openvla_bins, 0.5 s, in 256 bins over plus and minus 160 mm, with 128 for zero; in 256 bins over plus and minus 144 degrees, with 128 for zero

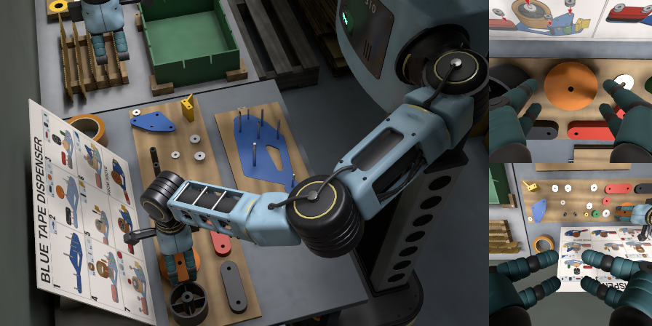R -239 -196 1021, 1 61 79, 26 77 -59, 23, tips 19 -20 109, 19 20 109, -19 20 109, -19 -20 109. L -134 191 1135, 1 61 79, -26 -77 59, 82, tips 19 49 131, 19 -49 131, -19 -49 131, -19 49 131. Base. Camera 1063, -1 -61 -79

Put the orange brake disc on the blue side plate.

128 128 128 128 128 128 54 128 128 128 128 128 128 128 128 128 128 128 128 128 134 136 128 128 128 189 128 128 128 128 128 128 128 128 128 128 128 128 128 128 128
